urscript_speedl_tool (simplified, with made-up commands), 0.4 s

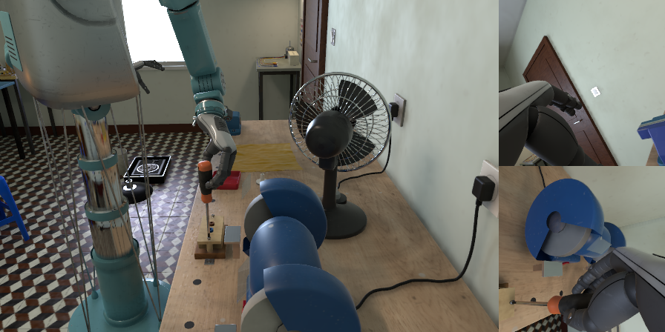R -95 380 784, -37 88 -28, 61 1 -79, 22, tips 15 28 124, 21 63 125, 4 66 125. L -409 354 1715, 70 67 25, -50 71 -49, 96, tips 15 12 123, 21 -106 124, 4 -106 125. Base. Camera 577, -1 41 91, 100 2 0

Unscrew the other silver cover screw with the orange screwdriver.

right: speedl(in_tool([-0.001, -0.011, 0.001, -0.61, 0.00, -1.15]), a=5)
right: rq_move(236)
right: set_thumb([0.000, 0.000, 0.000])
right: set_index([0.000, 0.000, 0.000])
right: set_middle([0.000, 0.000, 0.000])
left: speedl(in_tool([0.000, 0.000, 0.000, 0.00, 0.00, 0.00]), a=5)
left: rq_move(0)
left: set_thumb([0.000, 0.000, 0.000])
left: set_index([0.000, 0.000, 0.000])
left: set_middle([0.000, 0.000, 0.000])
set_base([0.000, 0.000, 0.000])
